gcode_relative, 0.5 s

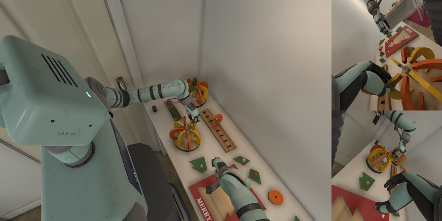R 358 -66 152, 0 0 -100, 34 94 0, 42, tips 13 12 105, 18 66 105, 3 67 105. L 405 217 128, 1 -1 -100, -38 93 -1, 4, tips 12 -30 104, 20 -48 105, 6 -47 105. Base. Camera 132 -233 936, 17 57 -80, 91 -41 -10

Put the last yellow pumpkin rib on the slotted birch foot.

T1 G91 G1 X0.0 Y0.0 Z0.0 A0.0 B0.0 C0.0 S42.0
T2 G91 G1 X0.3 Y0.5 Z-0.6 A0.0 B0.0 C0.0 S11.6
T2 M100 (thumb) -0.5 15.2 4.2
T2 M100 (index) 1.3 -10.1 1.9
T2 M100 (middle) 0.9 -11.2 3.3
